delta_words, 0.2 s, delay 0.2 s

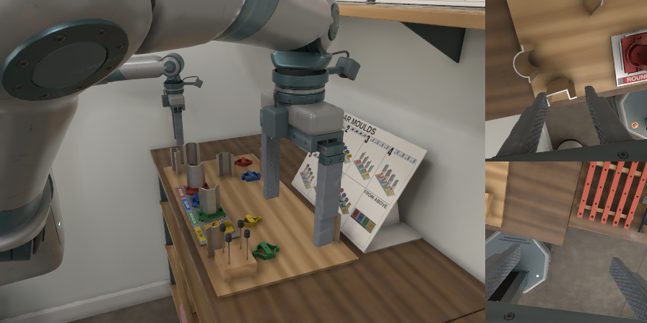R 69 296 489, 0 100 0, 42 0 -91, 128. L -237 488 1316, 0 100 -1, 28 0 -96, 54. Base. Camera 638, -1 41 91, 100 2 0

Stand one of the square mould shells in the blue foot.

R right 0 tipaway 0 L left 9 down 23 away 18 ccw 10 B500500500
